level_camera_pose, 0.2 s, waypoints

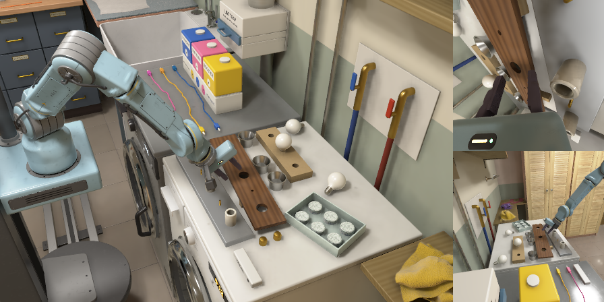R -5 823 949, 56 81 17, -78 58 -22, 40. Base. Camera 883, 0 61 79, 100 0 0
R499706487556581517422558478040 B500500500

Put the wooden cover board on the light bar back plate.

R495707495564574522430568477040
